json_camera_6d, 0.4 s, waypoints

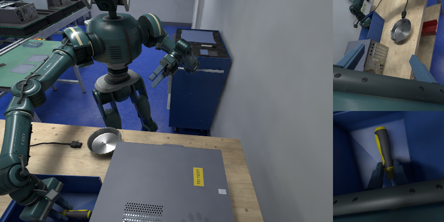R -327 331 563, 35 75 57, -2 61 -79, 23. L -59 -127 754, -65 75 -12, -3 13 99, 100. Camera 1576, 4 -74 -68
{"right": {"position": [-0.327, 0.331, 0.563], "rotation": [0.936, -0.266, -0.230, -0.021, 0.610, -0.792], "gripper": 0.023}, "left": {"position": [-0.059, -0.127, 0.754], "rotation": [-0.760, -0.646, 0.066, -0.026, 0.132, 0.991], "gripper": 0.100}}

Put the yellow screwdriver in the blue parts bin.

{"right": {"position": [-0.327, 0.346, 0.577], "rotation": [0.936, -0.267, -0.229, -0.021, 0.608, -0.793], "gripper": 0.001}, "left": {"position": [-0.059, -0.127, 0.754], "rotation": [-0.760, -0.646, 0.066, -0.026, 0.133, 0.991], "gripper": 0.100}}
